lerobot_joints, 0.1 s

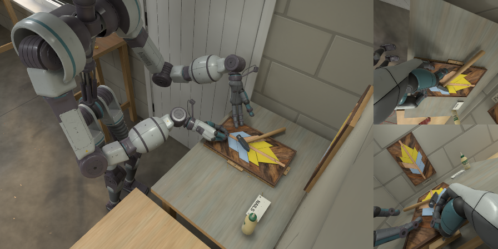R joints 23 11 -58 102 -50 -60 141, 604 164 889, 68 62 -40, 71 -70 11, 0, tips 28 51 133, 28 65 136, 9 56 81. L joints 21 20 6 108 59 -93 137, 653 227 982, 53 -84 -15, 14 -9 99, 39, tips 79 -89 127, 42 -152 142, 10 -145 157. Torso joints 557. Base. Camera 787 -750 1897, -27 63 -73, 90 43 3
{"right_j1.pos": 22.6, "right_j2.pos": 11.5, "right_j3.pos": -58.2, "right_j4.pos": 102.2, "right_j5.pos": -49.9, "right_j6.pos": -60.2, "right_j7.pos": 140.5, "right_grip.pos": 0, "right_thumb_x.pos": 27.6, "right_thumb_y.pos": 51.2, "right_thumb_z.pos": 133.0, "right_index_x.pos": 28.1, "right_index_y.pos": 65.1, "right_index_z.pos": 135.8, "right_middle_x.pos": 8.9, "right_middle_y.pos": 55.7, "right_middle_z.pos": 80.9, "left_j1.pos": 20.8, "left_j2.pos": 20.4, "left_j3.pos": 6.3, "left_j4.pos": 108.1, "left_j5.pos": 59.4, "left_j6.pos": -93.4, "left_j7.pos": 136.7, "left_grip.pos": 32, "left_thumb_x.pos": 79.2, "left_thumb_y.pos": -89.3, "left_thumb_z.pos": 127.2, "left_index_x.pos": 41.8, "left_index_y.pos": -151.8, "left_index_z.pos": 141.6, "left_middle_x.pos": 9.8, "left_middle_y.pos": -144.5, "left_middle_z.pos": 157.5, "t1.pos": 556.6, "forward.pos": 0.0, "left.pos": 0.0, "turn_left.pos": 0.0}

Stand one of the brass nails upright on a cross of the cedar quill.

{"right_j1.pos": 22.7, "right_j2.pos": 11.6, "right_j3.pos": -58.4, "right_j4.pos": 101.8, "right_j5.pos": -50.5, "right_j6.pos": -59.9, "right_j7.pos": 140.8, "right_grip.pos": 0, "right_thumb_x.pos": 23.6, "right_thumb_y.pos": 52.2, "right_thumb_z.pos": 132.0, "right_index_x.pos": 28.5, "right_index_y.pos": 61.3, "right_index_z.pos": 133.4, "right_middle_x.pos": 8.9, "right_middle_y.pos": 55.2, "right_middle_z.pos": 81.2, "left_j1.pos": 21.0, "left_j2.pos": 20.5, "left_j3.pos": 6.3, "left_j4.pos": 107.8, "left_j5.pos": 59.5, "left_j6.pos": -93.4, "left_j7.pos": 136.6, "left_grip.pos": 28, "left_thumb_x.pos": 75.2, "left_thumb_y.pos": -127.3, "left_thumb_z.pos": 89.2, "left_index_x.pos": 37.8, "left_index_y.pos": -172.8, "left_index_z.pos": 124.6, "left_middle_x.pos": 6.2, "left_middle_y.pos": -188.5, "left_middle_z.pos": 127.5, "t1.pos": 556.0, "forward.pos": 0.0, "left.pos": 0.0, "turn_left.pos": 0.0}
